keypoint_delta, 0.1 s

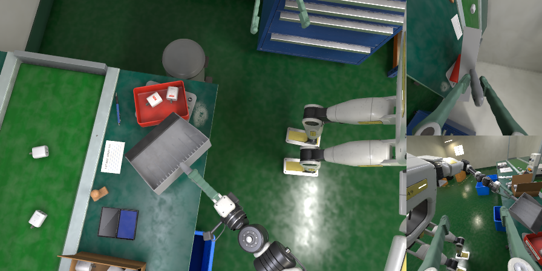R 207 707 445, 11 33 -94, -99 3 -11, 124. L -24 917 54, -65 32 69, -19 -95 26, 21. Camera 1157, 0 98 20, 100 0 0

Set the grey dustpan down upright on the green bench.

R500500500 L528527507481501475472463489
